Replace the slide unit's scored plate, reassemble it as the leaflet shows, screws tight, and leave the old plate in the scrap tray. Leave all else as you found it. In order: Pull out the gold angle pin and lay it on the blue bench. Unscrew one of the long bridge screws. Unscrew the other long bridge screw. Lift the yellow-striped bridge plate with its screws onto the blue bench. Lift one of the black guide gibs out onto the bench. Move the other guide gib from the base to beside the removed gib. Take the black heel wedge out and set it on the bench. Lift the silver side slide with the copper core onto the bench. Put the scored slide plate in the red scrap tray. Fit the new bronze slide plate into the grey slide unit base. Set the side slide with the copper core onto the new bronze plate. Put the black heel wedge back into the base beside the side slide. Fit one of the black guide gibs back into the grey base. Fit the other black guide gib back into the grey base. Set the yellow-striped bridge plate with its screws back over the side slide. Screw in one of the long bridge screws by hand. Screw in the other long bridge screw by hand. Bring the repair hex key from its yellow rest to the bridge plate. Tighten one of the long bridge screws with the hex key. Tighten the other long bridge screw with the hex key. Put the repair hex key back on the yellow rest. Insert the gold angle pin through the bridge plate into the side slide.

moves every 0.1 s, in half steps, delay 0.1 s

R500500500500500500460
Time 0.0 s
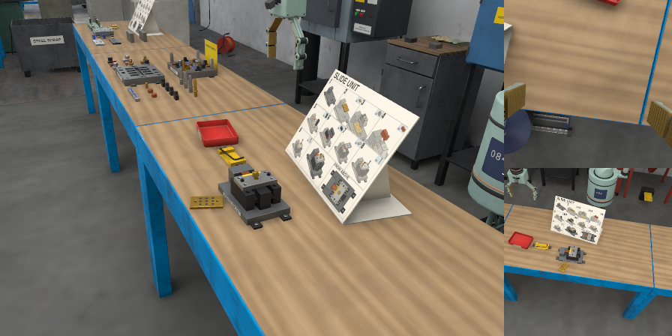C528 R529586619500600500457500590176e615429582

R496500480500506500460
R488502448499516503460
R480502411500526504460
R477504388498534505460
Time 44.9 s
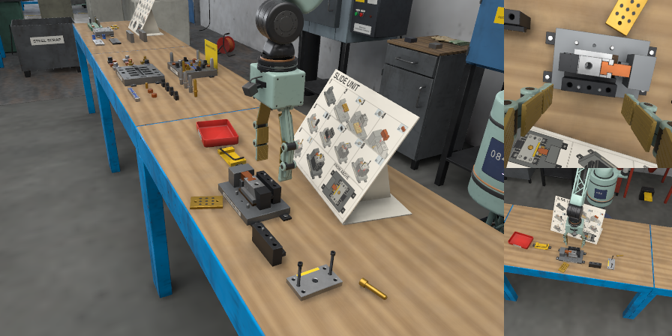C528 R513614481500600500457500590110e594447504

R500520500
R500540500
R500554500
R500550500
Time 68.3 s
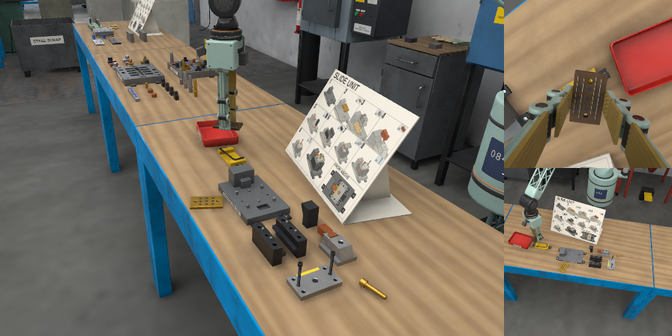C528 R481611550501600499521501598049e579461544

R464500628502460504500
R466502624502460504500
R468512614504460503500
R476534587504468503500
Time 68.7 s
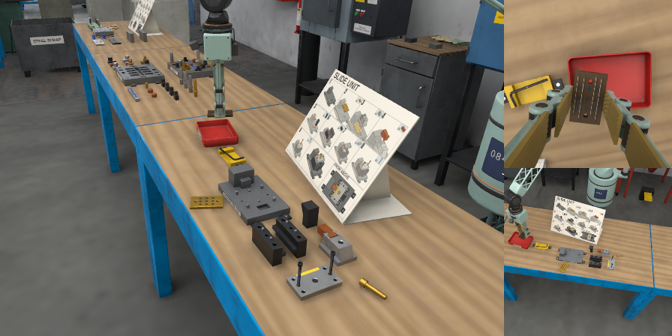C528 R473611577501600499491501600049e576470560

R484556556504478503500
R491560525505486504500
R497548506504492503500
R501524497
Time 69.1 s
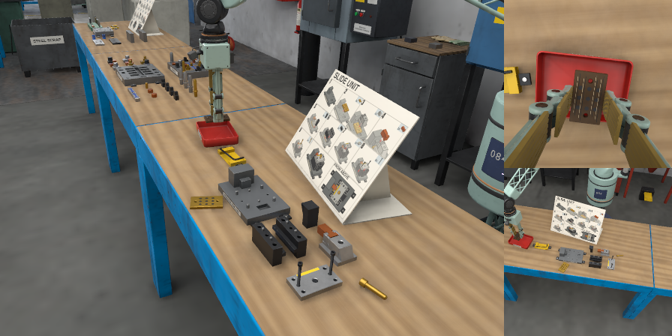C528 R470622588501600500475501597049e571480568

R501506497501500502500
hold
hold
R500516487500498500500
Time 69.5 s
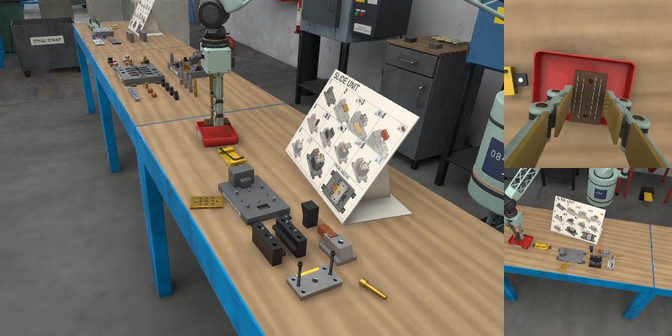C528 R470624587500600500475500597049e571481567

R499530478
R499544480500498500500
R500542491
R499534498
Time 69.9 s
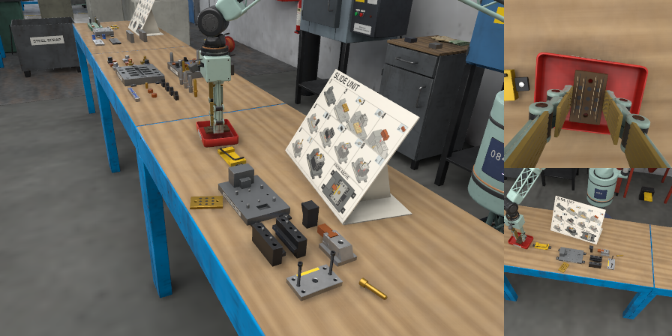C528 R470631584500600500473500596049e569484566

R500520500
R500506500
hold
hold
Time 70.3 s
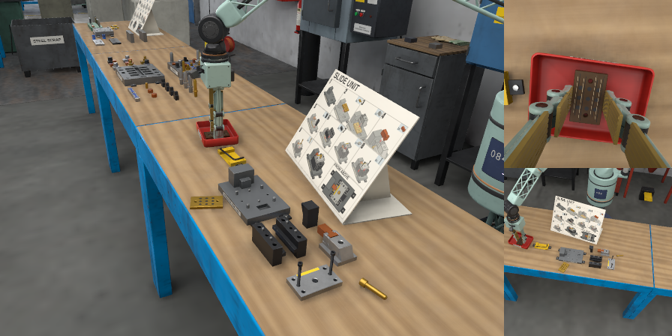C528 R470635584500600500473500596049e568487566

R500502500500500500511
hold
hold
hold
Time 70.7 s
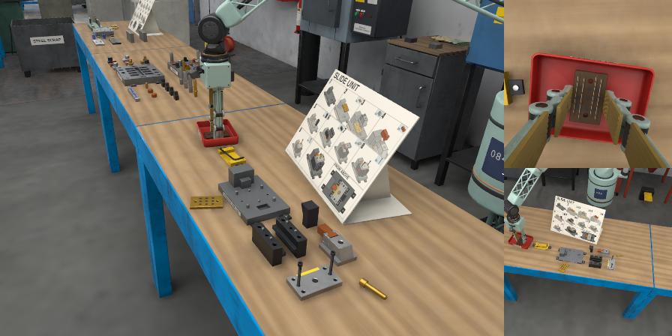C528 R470635584500600500473500596054e568487566

hold
hold
R502484499
R502454499
R501428488500500500524
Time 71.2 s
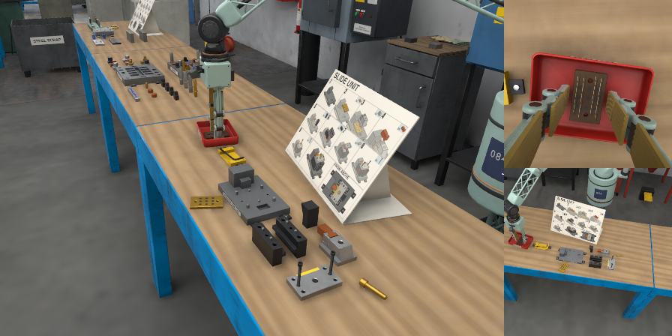C528 R470633584500600500473500596061e568486566

R499424469500502500500
R499446435499504498500
R499472401499506498500
R499494378501506497500
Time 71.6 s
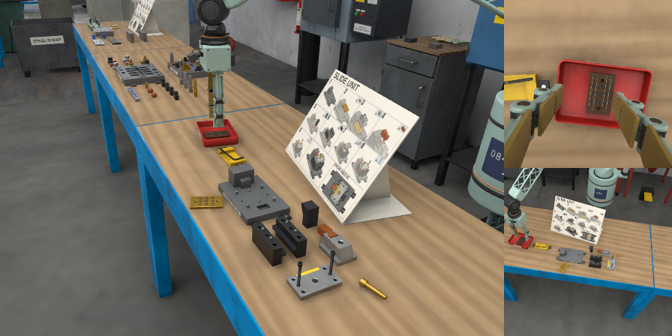C528 R470620575499600500475500597084e572477562

R500500371501506497500
R501500373499506498500
R501500373500506500500
R500502371498506501500
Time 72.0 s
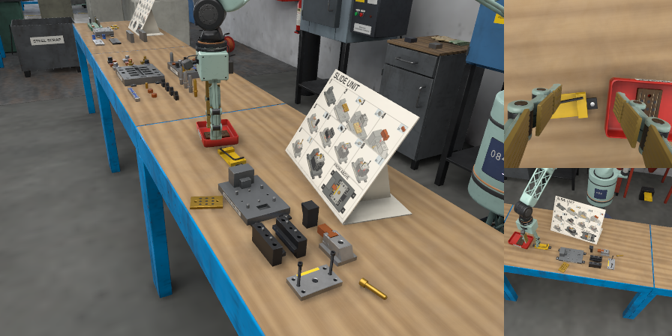C528 R470619548500600501480499598084e572474546

R500500371497506499500
R501500373497508499500
R500500371497508499500
R500500371497506499500
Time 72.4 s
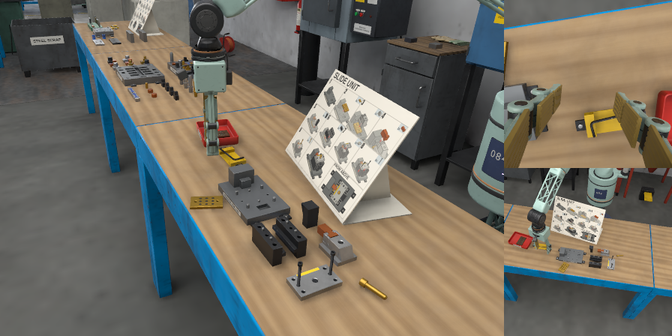C528 R471620521500600501486499599084e572474530

R499500374497506499500
R501502373498506501500
R500500371498506501500
R500508385498506501500
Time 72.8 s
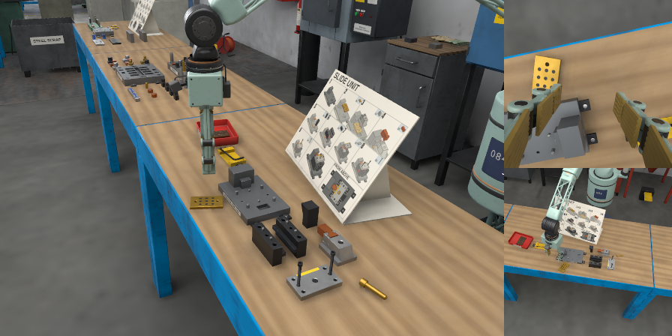C528 R471619494500600501490499600084e572477514

R499524408
R500534441497502499500
R498536471496502500500
R500530491
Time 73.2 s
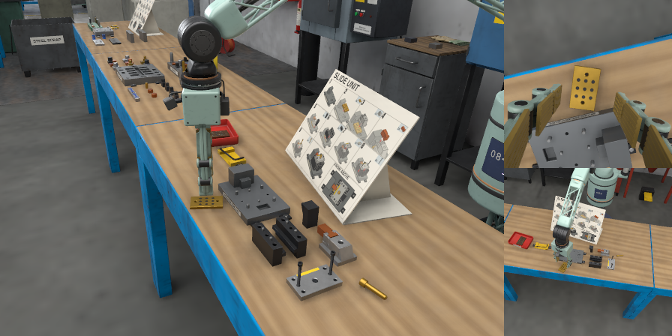C528 R471624477501600502493498600085e572483502

hold
hold
hold
hold
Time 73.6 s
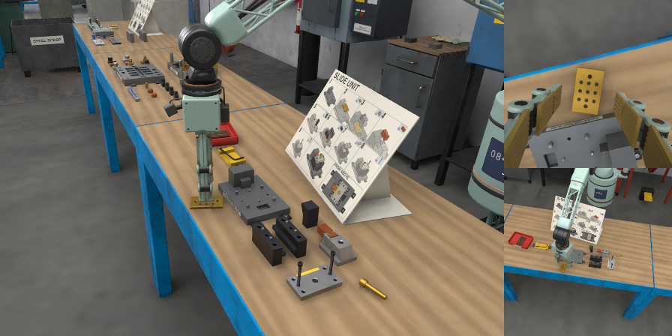C528 R471627477500600500493500600084e571485502

R500524500500500500477
R497544499
R497550499
R500534500
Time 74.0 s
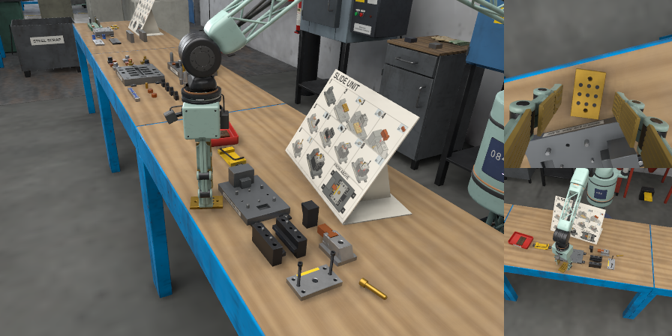C528 R470633476501600500493500600075e570488502

R500514500
hold
hold
R500500500500500500495
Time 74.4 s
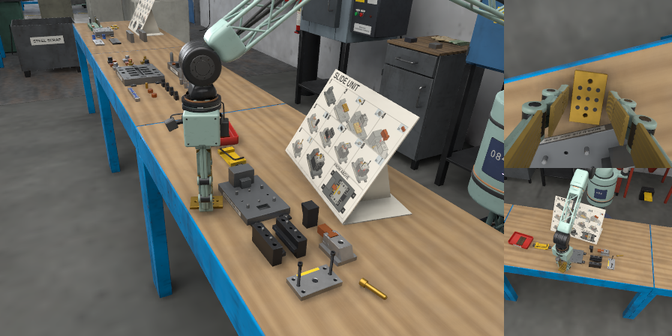C528 R471636476500600500493500600062e569491501

hold
R500500500
hold
R500500500501500502460
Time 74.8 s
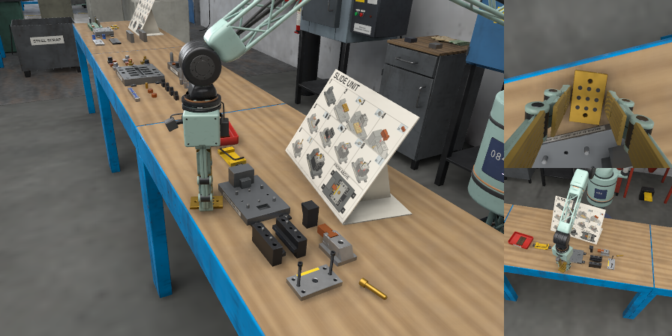C528 R471636476500600500493500600057e569491501

R500500500500500500460
R500500500500500500460
R498500501500500500490
R500500500500500500490
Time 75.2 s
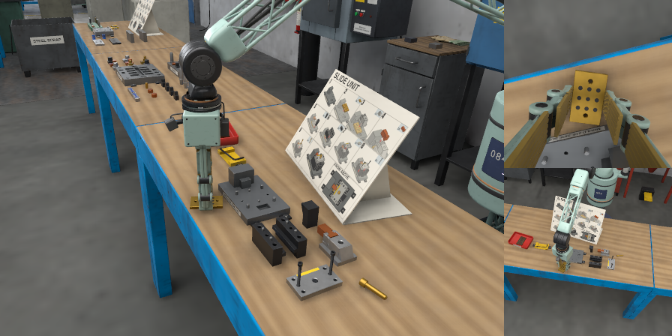C528 R470636476500600500493500600049e569491501

R500500500500500500490
hold
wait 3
R500482500
R500460500500504500500
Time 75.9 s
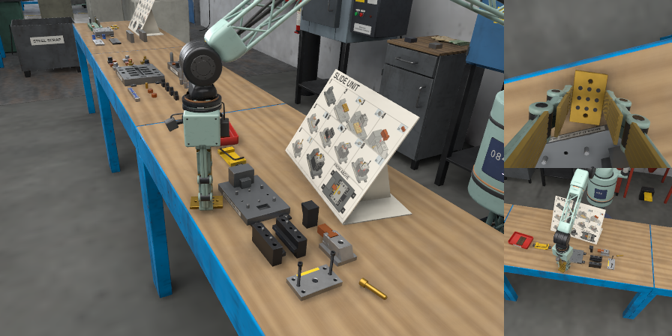C528 R470636476500600500493500600049e569491501

R504428500500522500500
R511414499500544500500
R528424501500562500500
R548446502499570498500
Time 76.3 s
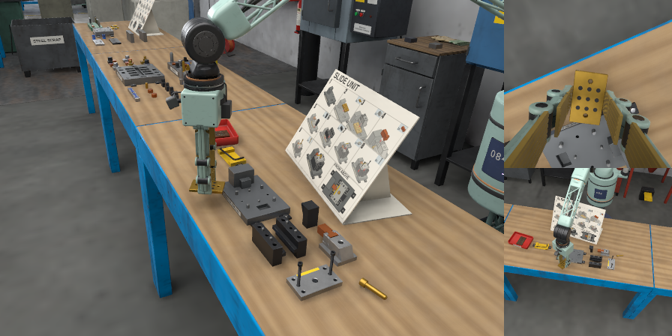C528 R472622476499600500516500599049e572482502

R570474504499572498500
R586486504501572497500
R595494504500572496500
R592502503500572496500
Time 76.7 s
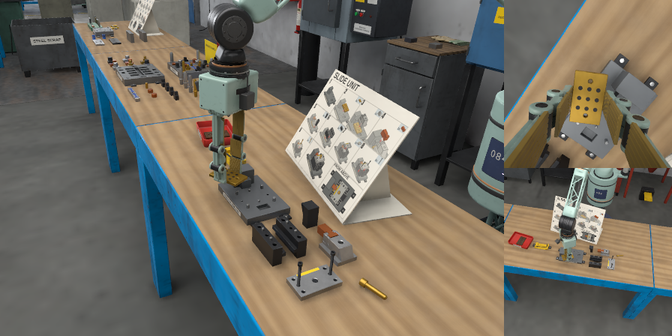C528 R487617477497600500564502577049e581466503

R572520503500562496500
R549540503502550495500
R522554502501528493500
R507552501
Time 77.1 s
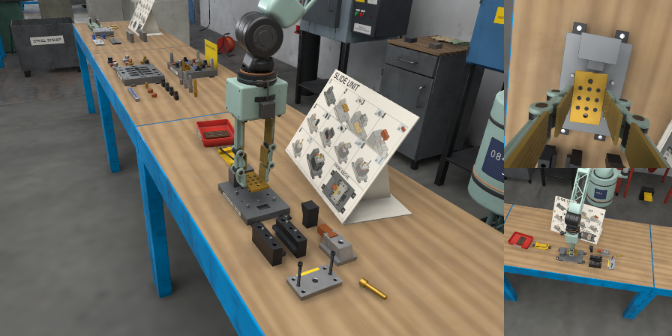C528 R501622478499600501590501544049e587458502

R500530500
hold
R500496500499500503500
hold
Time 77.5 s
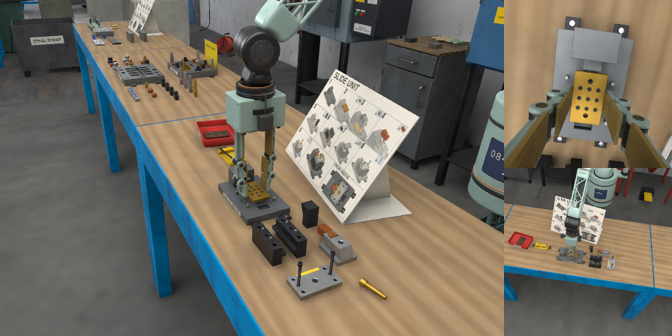C528 R501628478500600500590500543049e583463501

hold
hold
R498500501503500501500
R498504501
R500510500
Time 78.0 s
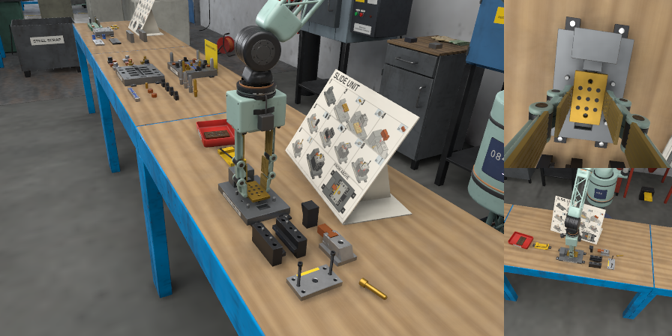C528 R501628478500600501590500543049e584462501

R500512500
R500512500
R500506500
hold
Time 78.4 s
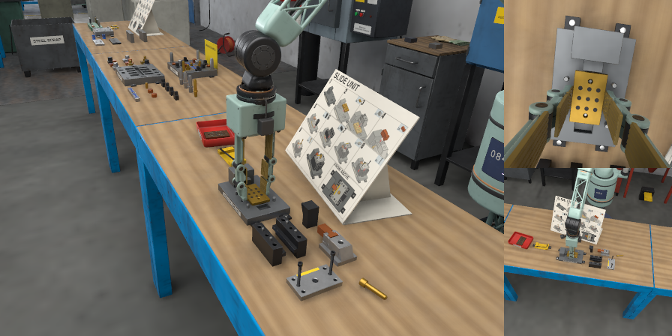C528 R501631478500600501590500543049e583464500

hold
R500502500500500500512
hold
hold
hold
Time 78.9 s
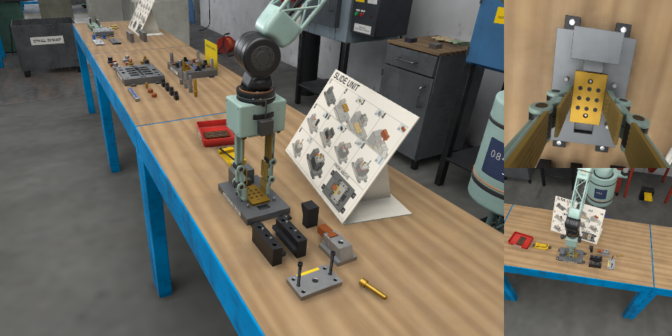C528 R501631478500600501590500543052e583464501

hold
hold
R500494500
R500484500
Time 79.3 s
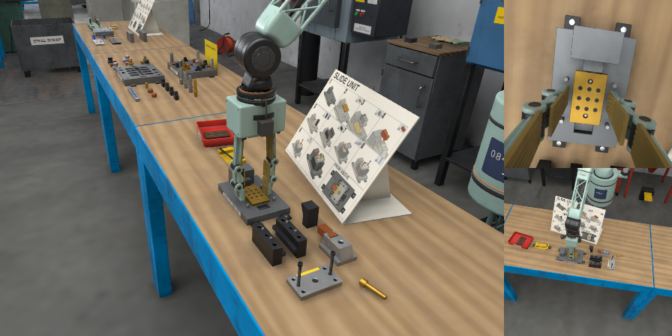C528 R501631478500600501590500543062e583464500

R505466493500500500505
R517446480
R540444456
R564462428
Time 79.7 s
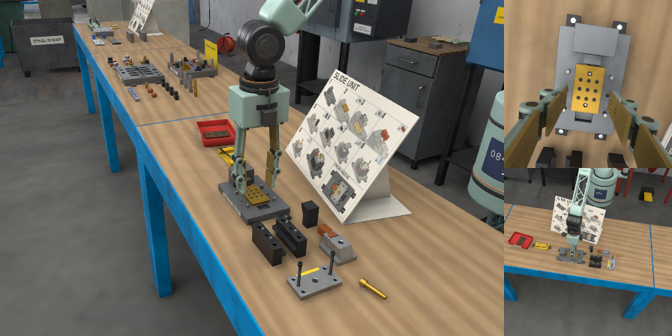C528 R503623475499600501590501543067e586459500

R580484408
R586490402
R587488404
R584488403498500496500
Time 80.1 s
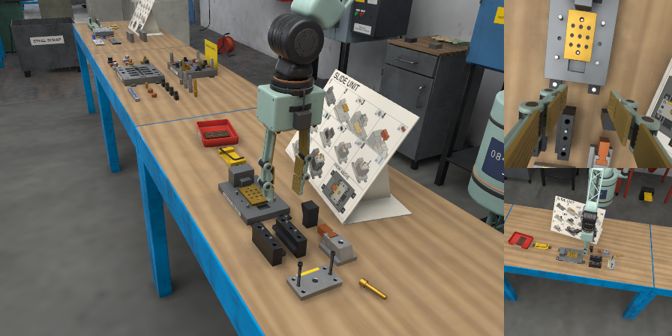C528 R520619457498600501590501543067e596451490

R584488401
R586490402
R579498410
R564512428
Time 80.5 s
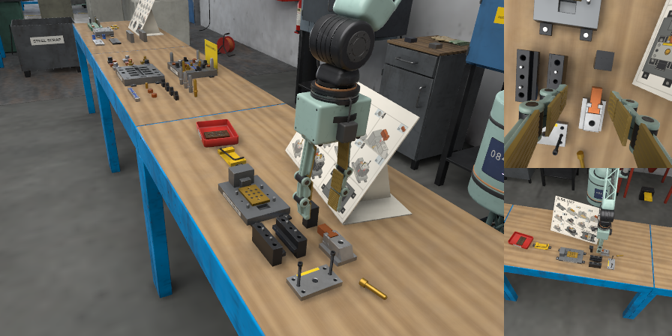C528 R538616436498600501590501543067e607445477

R542528451
R521536475
R505528493496500497500
R500514500
